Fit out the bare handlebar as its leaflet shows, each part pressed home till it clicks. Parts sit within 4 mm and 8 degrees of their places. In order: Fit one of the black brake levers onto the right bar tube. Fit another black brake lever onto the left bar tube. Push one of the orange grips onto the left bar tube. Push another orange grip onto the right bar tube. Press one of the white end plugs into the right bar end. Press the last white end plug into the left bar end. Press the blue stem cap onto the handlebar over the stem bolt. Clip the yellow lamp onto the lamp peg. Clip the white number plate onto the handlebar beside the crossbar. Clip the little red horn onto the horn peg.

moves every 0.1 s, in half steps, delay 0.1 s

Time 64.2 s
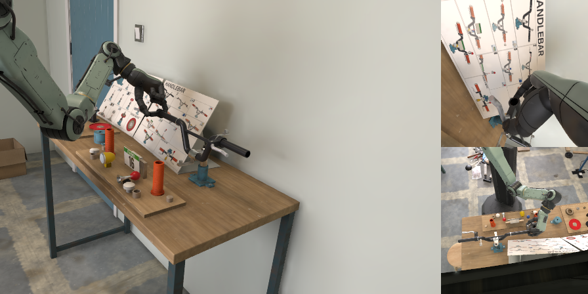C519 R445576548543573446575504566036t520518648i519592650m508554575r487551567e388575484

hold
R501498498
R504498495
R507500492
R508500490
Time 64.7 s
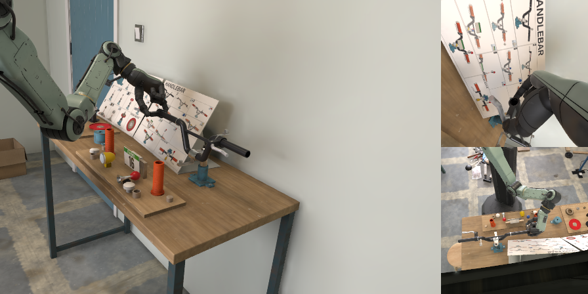C519 R446576547543573446575504566036t520518648i519592650m508554575r487551567e389575484

R508500490
R507500492
R507500492t501534492
R507500492
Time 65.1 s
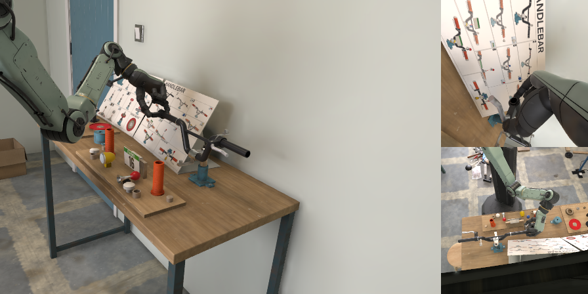C519 R447576545543573446575504566036t520518648i519592650m508554575r487551567e389576483

R508500490
R508500490
R507500492
R507498492
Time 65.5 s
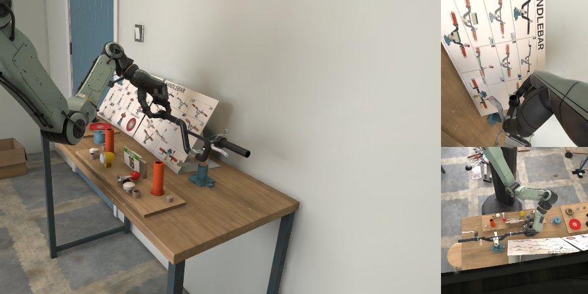C519 R449576543543573446575504566036t519518648i519592650m508554575r487551567e390577481

R507498492
R507500492
R508500490
R508500490
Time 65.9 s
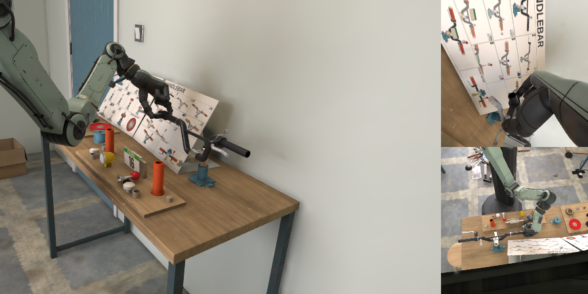C519 R450576542543573446575504566036t519518648i519592650m508554575r487551567e391577480

R507500492
R505500491
R505500491
R507498492
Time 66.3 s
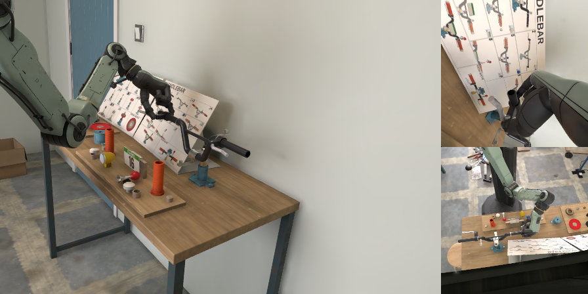C519 R452576540543573446575504566036t519518648i519592650m508554575r487551567e392578479

R507498492
R508500490
R508500490
R507500492
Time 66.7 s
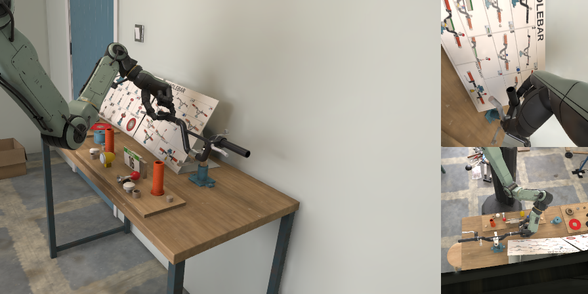C519 R454576538543573446575504566036t519518648i519592650m508554575r487551567e392579478

R507500492
R507500492
R507500492
R507500492
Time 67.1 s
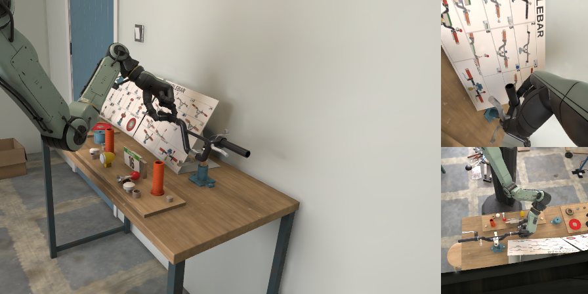C519 R455576536543573446575504566036t519518648i519592650m508554575r487551567e393580477

R508500490
R508500490
R507498492
R507498492
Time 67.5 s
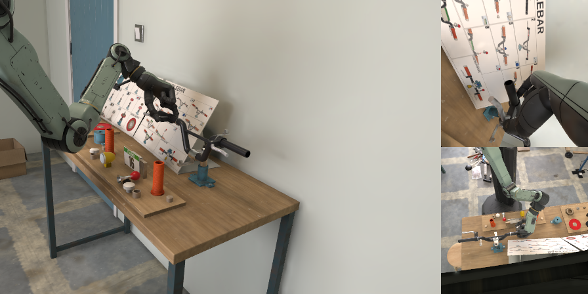C519 R457576534543573446575504566036t519518648i519592650m508554575r487551567e394580476

R507500492
R507500492
R507500492
R508500490
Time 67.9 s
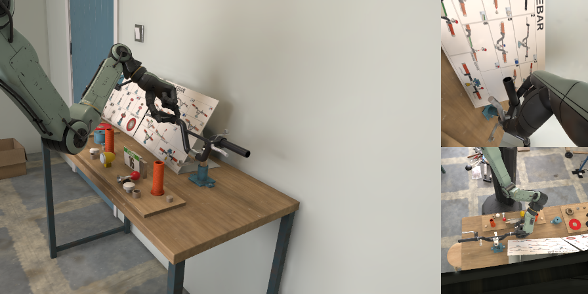C519 R459576532543573446575504566036t519518648i519592650m508554575r487551567e394581475

R508500490
R507500492
R507500492
R508500490
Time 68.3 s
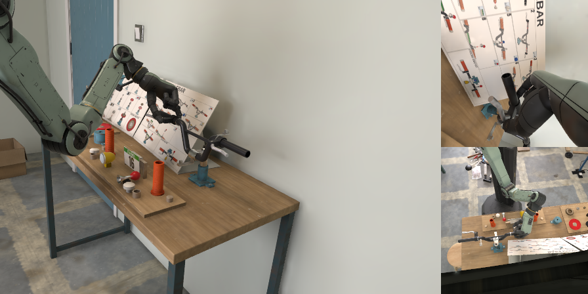C519 R460576530543573446575504566036t519518648i519592650m508554575r487551567e395581474

R508500490
R507500492
R507500492
R507500492
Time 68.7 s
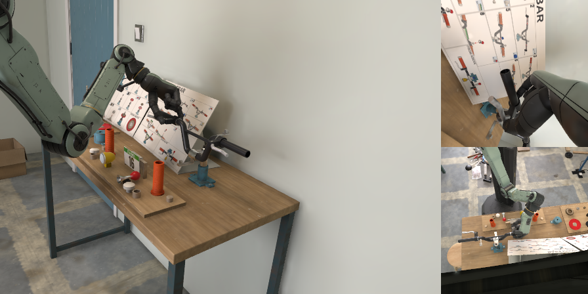C519 R462576528543573446575504566036t519518648i519592650m508554575r487551567e396582472

R507500492
R509500493
R511500489
R513500488
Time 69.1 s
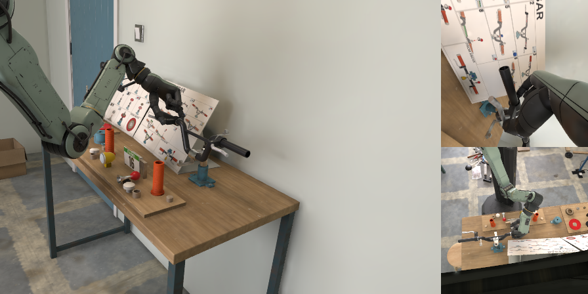C519 R463576527543573446575504566036t520518648i519592650m508554575r487551567e396582472

R515502484
R515502482
R519502479
R521502478t501535492
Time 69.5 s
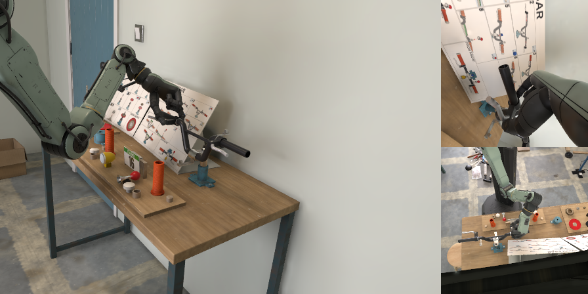C519 R463576527543573447575504567036t521518648i520592650m508554575r487551567e396583471

R524502475
R503502497 B500500500
hold
R505502498503500499500
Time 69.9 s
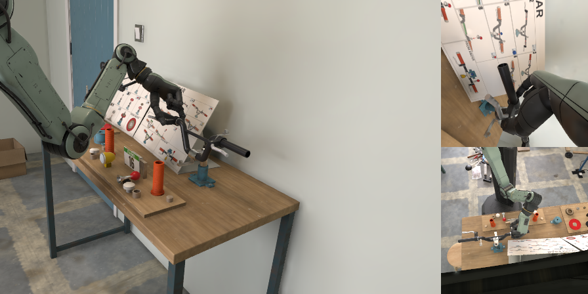C519 R463576526542573446575505566036t523518648i520592650m508554575r487551567e397582471

hold
R506500496
R506500496
R503502499
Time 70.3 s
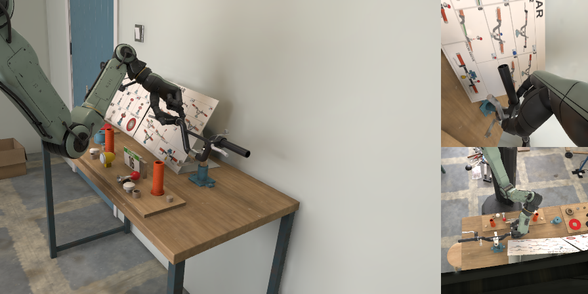C519 R463576526542573446575505566036t523518648i519592650m508554575r487551567e397582472

R499502504
R497502507
hold
R498500506501498498500t502534493
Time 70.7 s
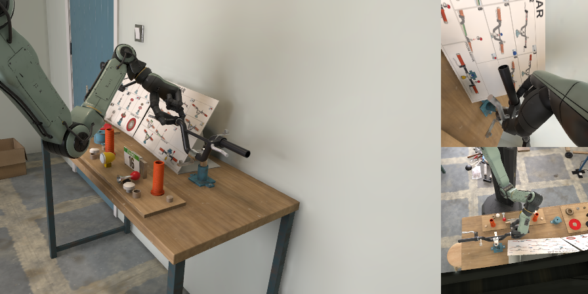C519 R463576527542573446576505565036t521518648i519592650m508554575r487551567e396582472

hold
hold
R499500504t501518498i502483498
R499500502t500501500i500501500
R502502501t500499500
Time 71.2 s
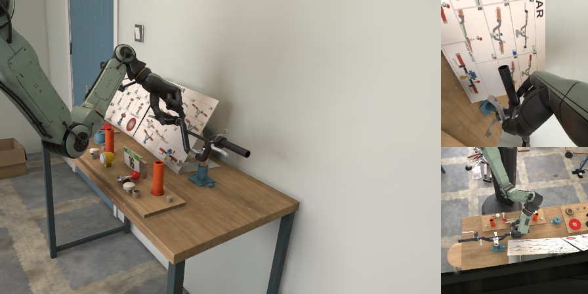C519 R463576527542573446576505565037t521518649i519593650m508554575r487551567e396582472

hold
Ri500501500
R501500498t501500500
Rt500496500i500505500m500500501r500500501
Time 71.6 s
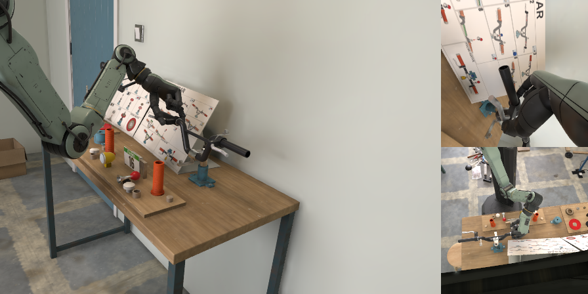C519 R463576527543573446575504566040t521515649i519594650m508554575r487551567e396582472

Rt499493500i500507500m500499506r500498506
Rt499493500i501508500m500499507
Rt499497500m500500507r500499506
Rm500500507r500499507
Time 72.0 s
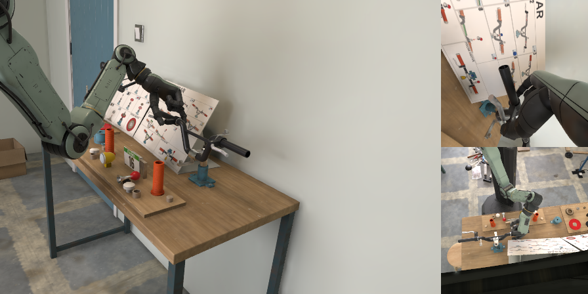C519 R463576527543573447575504566050t520509649i519602650m508553582r487549573e396583471

R495488509m500499506
R482462525500502500500m500499505
R472440534r500500502
R473430532r500500501
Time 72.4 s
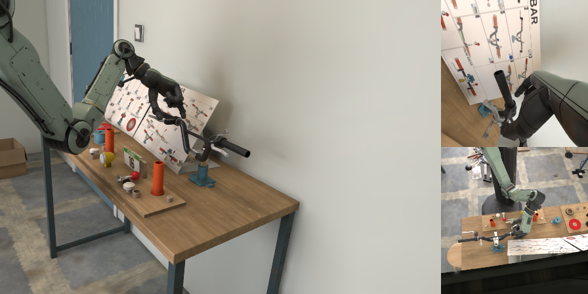C519 R462572529542573446576504565050t520509649i519603650m508552588r487548579e396580475

R483442521
R493470508
hold
R500500500
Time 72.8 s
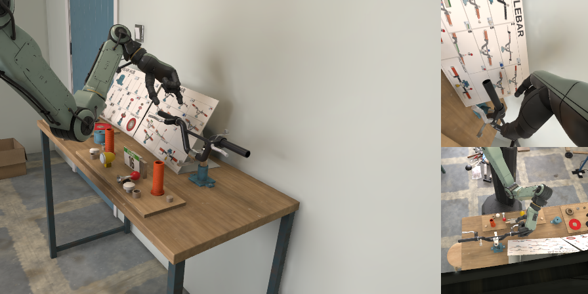C519 R457561534542573446576504565050t520509649i519603650m508552589r487548580e396574483

hold
R500500500
Rt500496501i502506501m499501511
Rt500488501i506513501m498512536
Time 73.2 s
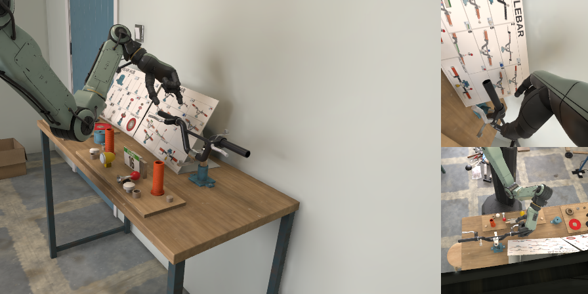C519 R457561534542573446576504565050t520508649i520604650m508552590r487548580e396574483

Rt500482499i508514500m499545554
Rt500484498i507511499m501562545
Ri506509498m502557520
Rt500496499i503506499m502529503
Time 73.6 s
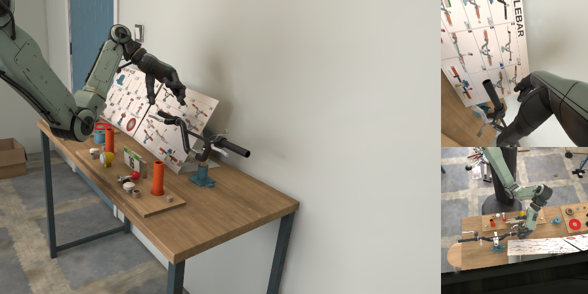C519 R457561534542573446576504565104t519489648i528621650m507604649r487548580e396574483

Rm501513500
hold
Rm500503500
R497500501t500505501i500499500m500500499
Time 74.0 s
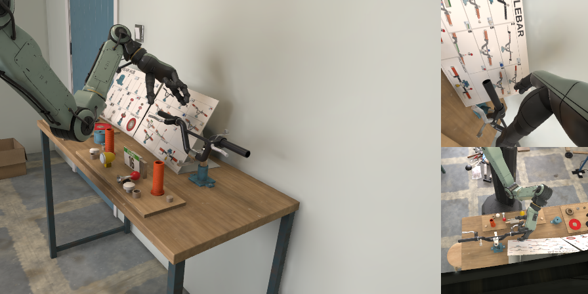C519 R457561534542573446576504565115t519487647i530625649m509625650r487548580e396574483

R466506504515500501500t500509501i500496501m500496500
R424514509532500501500t500511501i500493501m500492500
R401518512540502502500t500511500i500491500m500490500
R399522513541502505500t500510500i500490500m500489500
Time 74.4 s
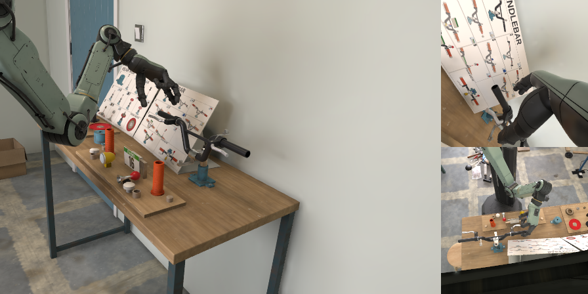C519 R446563536542581459576494565102t520498649i530619650m508619650r487548580e392577481

R403526512539504510500t500510500i500490500m500489500
R405530513537504514500t500510500i500490500m500489500
R408534512536504518500t500511500i500490500m500490500
R408540510535506522500t500511500i500490500m500490500
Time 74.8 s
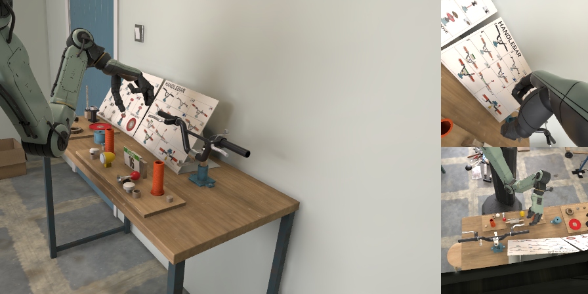C519 R424570541534593484578481560075t520511649i530605650m508605650r487548580e381584472

R410544511533508525500t500510500i500490500m500489500
R417548509532506527500t500508500i500489500m500489500
R444552507523504519500t500499500i500499500m500499500
R478550502509502510500t501510498i500494499m500495499r500500498
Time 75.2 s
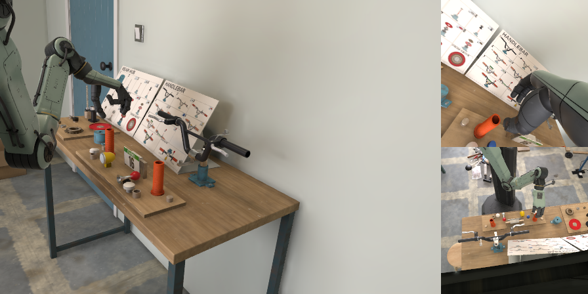C519 R405580544517598507584482551050t520522649i530592650m508591650r487548580e376590462

R494536500t500499500i500497500m500497500r500500501
R499520502t500501500i500498500m500498500r500500501
Rt500512498i500493499m500493499r500500498
Rt500502500i500498500m500499500r500500499
